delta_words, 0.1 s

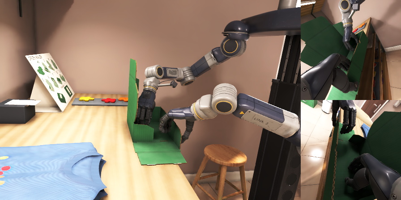R 9 313 882, 0 100 2, -28 2 -96, 27, tips 15 26 124, 21 67 126, 4 68 126, -12 68 121, -27 70 109. L 108 287 708, -20 96 19, 69 28 -67, 52, tips 15 -13 124, 21 -80 125, 4 -80 125, -13 -81 122, -28 -83 110. Base. Camera 331, 2 23 97, 100 -7 0

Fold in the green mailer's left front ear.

R right 1 down 13 away 2 tipaway 2 tipright 1 open 7t500500500i500514502m499499501r500500500l500500500 L left 23 down 5 tipnear 1 cw 8 tipright 2 open 1t500500500i500500500m500500500r500500500 B500500500
